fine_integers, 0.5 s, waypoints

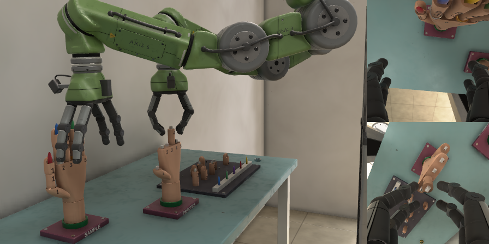R 385 121 1004, 0 0 -100, 87 50 0, 29, tips 18 -22 147, 18 23 147, -18 22 147, -18 -22 147. L 437 382 1011, 0 0 -100, 0 -100 0, 126, tips 18 74 147, 18 -74 147, -18 -74 147, -18 74 147. Base. Camera -38 1029 1185, 39 -91 -16, -92 -39 -3
38529,12051,100396,15732,27172,15,2883,1826,-2200,14685,1842,2282,14706,-1842,2210,14673,-1842,-2218,14651,43673,38170,101073,31408,6,-11,12610,1843,7400,14657,1842,-7407,14654,-1842,-7407,14654,-1842,7408,14654,0,0,0

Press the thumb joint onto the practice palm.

40368,6435,100663,15198,27475,6,2752,1827,-2224,14696,1842,2202,14730,-1842,2117,14674,-1842,-2129,14651,43673,38169,101070,31420,6,-17,12610,1842,7401,14657,1842,-7409,14653,-1842,-7409,14653,-1842,7408,14653,4,-1,1
